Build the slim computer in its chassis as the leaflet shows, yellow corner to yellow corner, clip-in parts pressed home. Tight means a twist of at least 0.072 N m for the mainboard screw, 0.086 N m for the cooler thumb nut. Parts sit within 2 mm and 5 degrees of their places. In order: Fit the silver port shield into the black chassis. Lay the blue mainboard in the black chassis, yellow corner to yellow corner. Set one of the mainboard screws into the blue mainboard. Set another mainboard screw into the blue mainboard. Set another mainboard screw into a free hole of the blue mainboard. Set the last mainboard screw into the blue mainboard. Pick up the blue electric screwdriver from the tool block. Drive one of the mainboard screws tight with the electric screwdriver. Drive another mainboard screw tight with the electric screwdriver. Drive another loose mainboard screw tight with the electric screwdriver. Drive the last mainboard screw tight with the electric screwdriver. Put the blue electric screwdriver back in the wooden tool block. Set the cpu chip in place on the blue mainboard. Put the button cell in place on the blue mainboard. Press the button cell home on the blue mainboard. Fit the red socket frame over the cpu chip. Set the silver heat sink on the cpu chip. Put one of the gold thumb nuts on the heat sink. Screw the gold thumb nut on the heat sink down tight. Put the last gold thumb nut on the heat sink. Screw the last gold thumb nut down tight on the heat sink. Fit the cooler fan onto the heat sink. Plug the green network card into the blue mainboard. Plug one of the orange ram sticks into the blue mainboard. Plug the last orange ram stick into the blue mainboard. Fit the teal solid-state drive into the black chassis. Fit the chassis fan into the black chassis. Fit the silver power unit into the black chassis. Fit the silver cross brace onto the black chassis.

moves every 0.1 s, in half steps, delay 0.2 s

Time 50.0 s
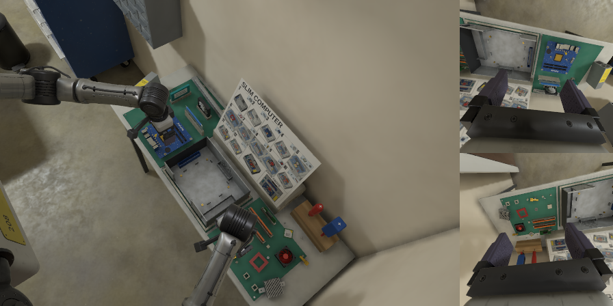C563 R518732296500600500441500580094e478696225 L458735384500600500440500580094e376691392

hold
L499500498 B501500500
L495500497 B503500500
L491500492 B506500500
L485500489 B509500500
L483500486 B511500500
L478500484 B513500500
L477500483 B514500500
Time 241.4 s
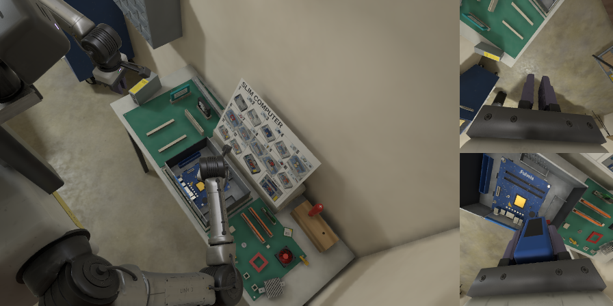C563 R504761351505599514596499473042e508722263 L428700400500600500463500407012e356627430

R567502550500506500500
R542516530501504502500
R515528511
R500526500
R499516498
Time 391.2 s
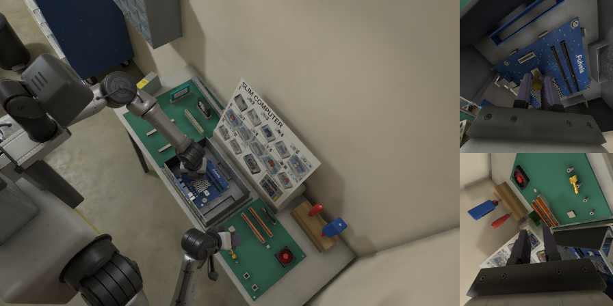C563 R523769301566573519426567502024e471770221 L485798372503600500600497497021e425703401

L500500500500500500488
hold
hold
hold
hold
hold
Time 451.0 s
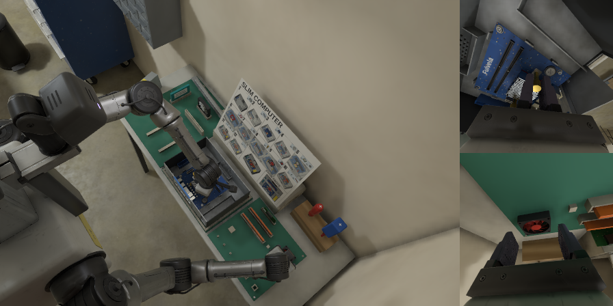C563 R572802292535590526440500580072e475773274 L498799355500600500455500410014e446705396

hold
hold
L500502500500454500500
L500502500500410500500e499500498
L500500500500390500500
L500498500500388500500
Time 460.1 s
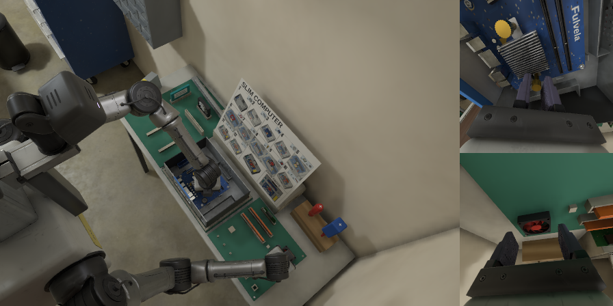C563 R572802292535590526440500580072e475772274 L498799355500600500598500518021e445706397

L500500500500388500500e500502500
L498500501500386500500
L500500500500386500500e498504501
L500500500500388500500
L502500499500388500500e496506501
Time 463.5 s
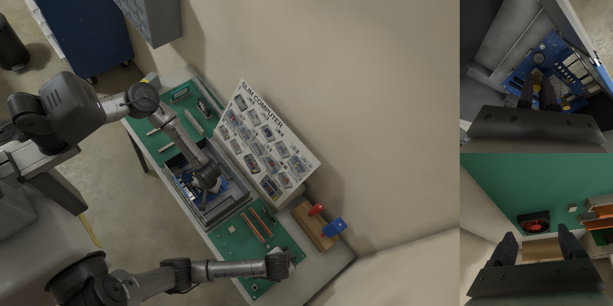C563 R572802292535590526440500580072e475772274 L498799355500600500405500533014e442711398

L499500498500612500500
L499500498500612500500e503492497
L499500498500612500500
L499500498500612500500e503492497
L499500498500612500500
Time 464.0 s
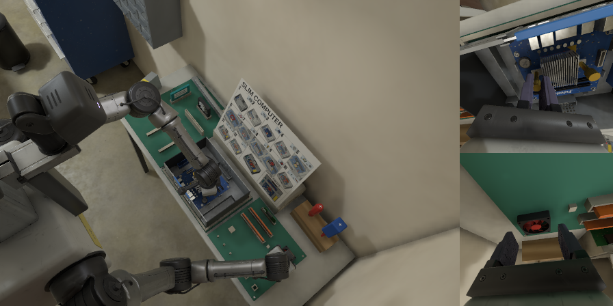C563 R572802292535590526440500580072e475772274 L498799355500600500477500597014e444709397

L499500498500612500500e504490499
L499500498500612500500
L499500498500614500500
L500500500500612500500e503492497
L500500500500612500500
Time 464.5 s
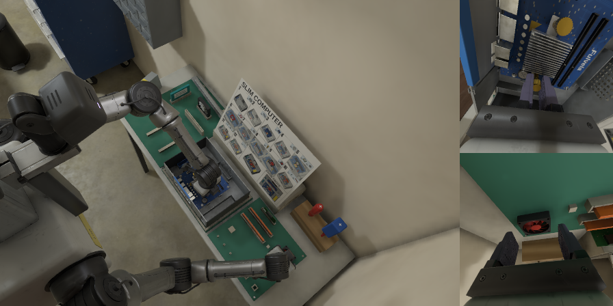C563 R572802292535590526440500580072e475773274 L498799355500600500570500571014e445707397

L500500500500612500500
L500500500500612500500e502494499
L500500500500612500500
L500500500500612500500
L500500500500612500500e502494499
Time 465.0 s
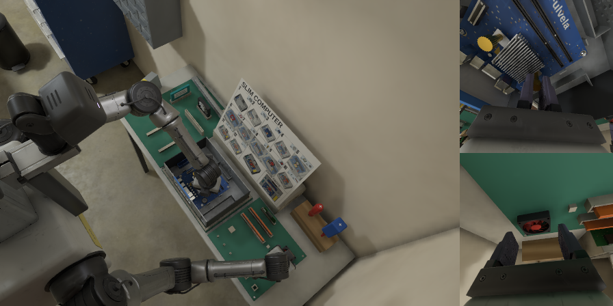C563 R572802292535590526440500580072e475773274 L498799355500600500598500478014e445706396

L500500500500612500500
L500500500500612500500
L500500500500612500500e502494499
L500500500500612500500
L500500500500606500510
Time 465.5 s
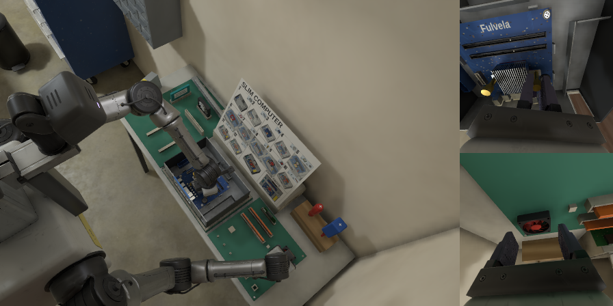C563 R572802292535590526440500580072e475773274 L498799355500600500523500403014e445705396

L500500500500568500507
hold
hold
hold
hold
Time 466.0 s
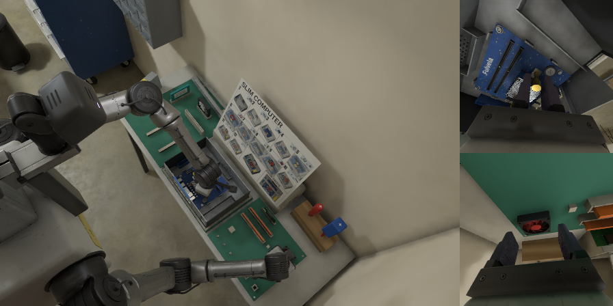C563 R572802292535590526440500580072e475773274 L498799355500600500455500411024e446705396

hold
hold
L500500500500456500500e502494499
L500498500500412500500
L500498500500390500500
L499500498500388500500e498500501
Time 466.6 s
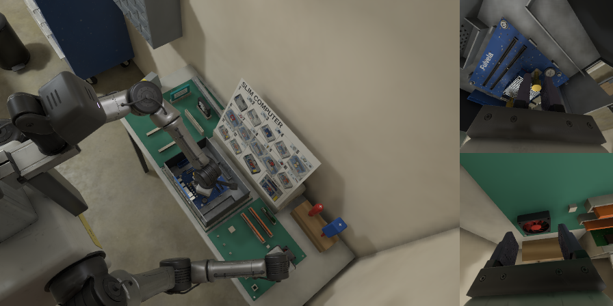C563 R572802292535590526440500580072e475773274 L498799355500600500474500403021e446705396

L499502498500388500500
L500500500500390500500
L501500502500390500500e498502501
L498500501500388500500
L500500500500388500500e500500500
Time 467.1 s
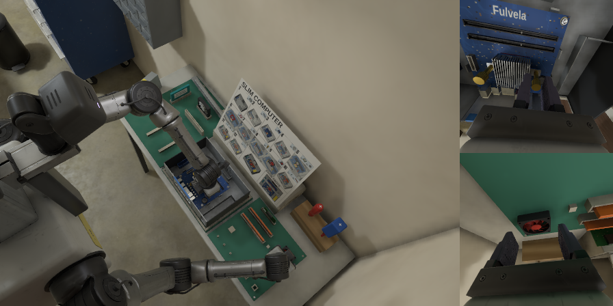C563 R572802292535590526440500580072e475772274 L498799355500600500559500420021e445706396

L500500500500388500500
L500500500500388500500
L500500500500388500500e498504501
L500500500500388500500
L502500499500390500500e500502500
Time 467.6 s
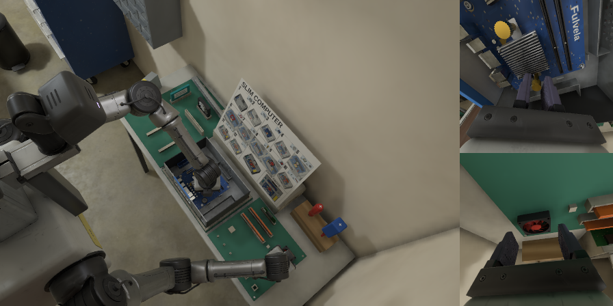C563 R572802292535590526440500580072e475772274 L498799355500600500598500517021e445706397

L500500500498390501500
L500500500500390500500e498500501
L498500501500388500500
L500500500500388500500
L500500500500388500500e496508501
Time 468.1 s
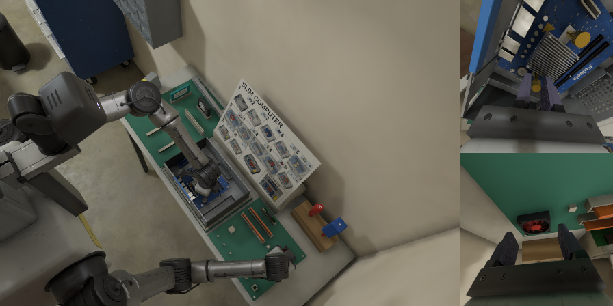C563 R572802292535590526440500580072e475773274 L498799355500600500539500592021e444707397

L500500500500388500500
L502500499500390500500e497506500
L500502500500388500500
L500498500500390500500e497504503
L498500501499388498500
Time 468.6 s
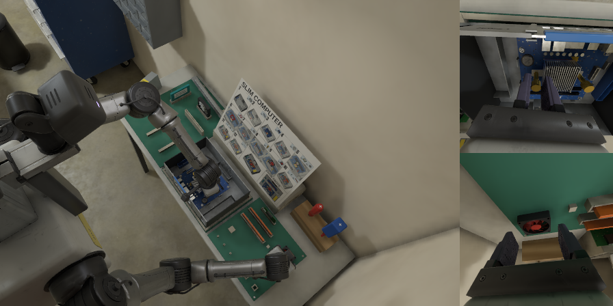C563 R572802292535590526440500580072e475772274 L498799355500600500451500587021e443709397

L500500500499388498500e497506503
L500502500500396500500
L502500499500434500500
L500500500500474500500
hold
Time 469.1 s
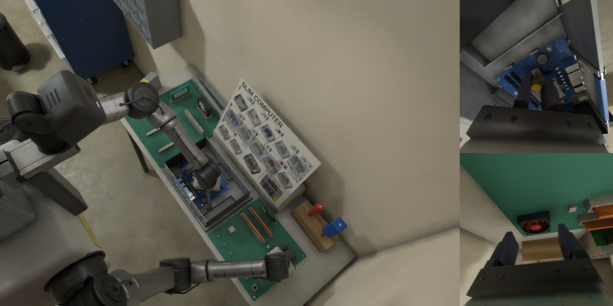C563 R572802292535590526440500580072e475772274 L498799355500600500400500508021e442711398

L500500500500500500488
hold
hold
hold
hold
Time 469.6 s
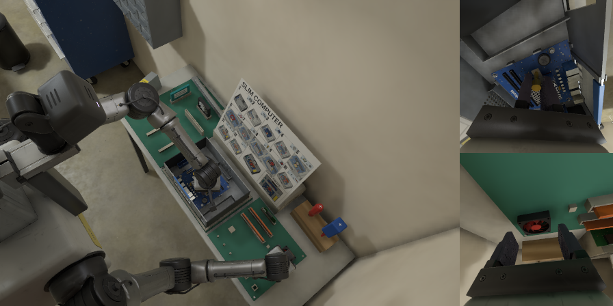C563 R572802292535590526440500580072e475772274 L498799355500600500400500496015e442712398

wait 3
L500500500500544500500e504492499
L500500500500586500500
L500500500500606500500
L500500500500606500500e506488498
L500500500500608500500
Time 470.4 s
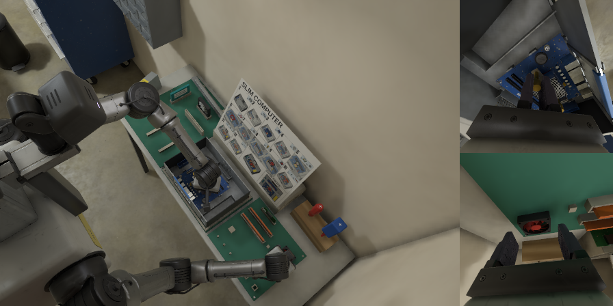C563 R572802292535590526440500580072e475772274 L498799355500600500401500517014e442711398

L500500500500608500500
L500500500500608500500e503492497
L500500500500606500500
L500500500500606500500
L500500500500608500500e505492496
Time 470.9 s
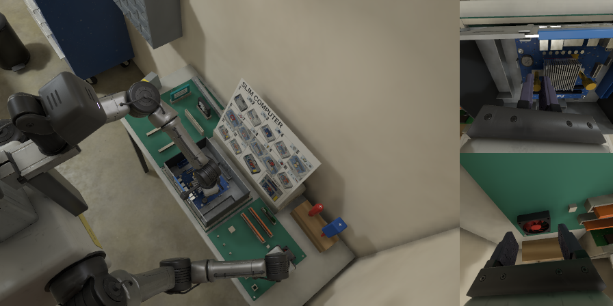C563 R572802292535590526440500580072e475773274 L498799355500600500466500594014e443709398

L500500500502608499500
L500500500502600499500
L500500500500564500500
hold
L499500498500504500500
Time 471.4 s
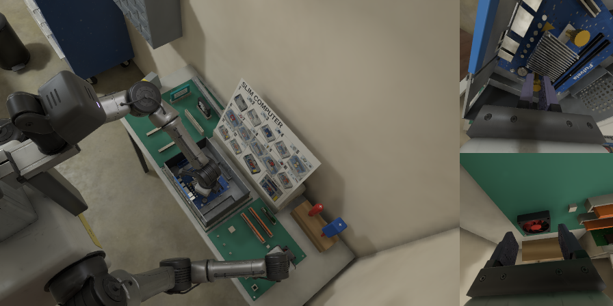C563 R572802292535590526440500580072e475772274 L498799355500600500556500583014e444707397

hold
L499500498500506500500
L500500500500530500500e503494497
L500500500500556500500
L499500498500572500500
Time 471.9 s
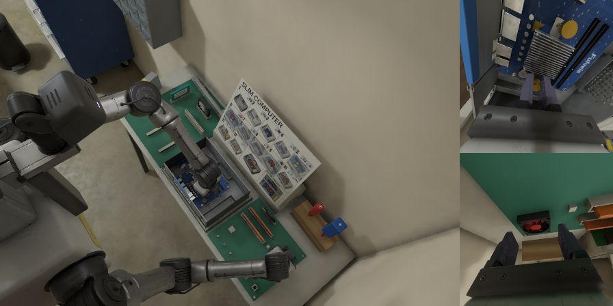C563 R572802292535590526440500580072e475772274 L498799355500600500565500576014e444708397

L499500498500572500500
L500500500500484500500e500500500
hold
hold
hold
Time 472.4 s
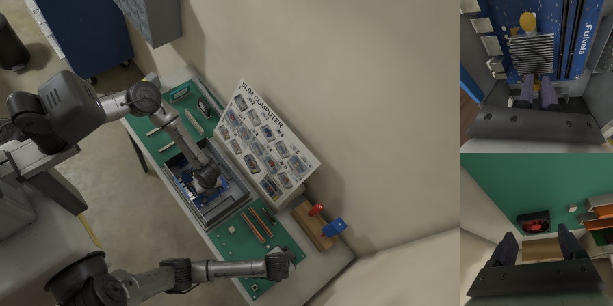C563 R572802292535590526440500580072e475772274 L498799355500600500589500546014e444707397

hold
L500500500500544500500
L500500500500586500500
L500500500500606500500e503494497
L500500500500608500500
